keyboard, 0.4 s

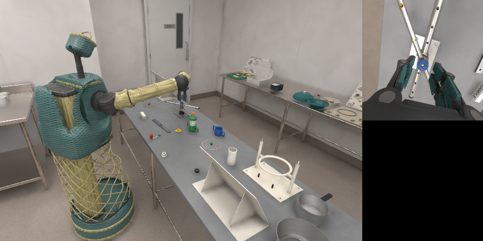R 15 757 1950, 0 100 0, -89 0 -46, 45. Base. Camera 930, 0 46 89, 100 -1 0

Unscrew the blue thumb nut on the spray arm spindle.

> f29
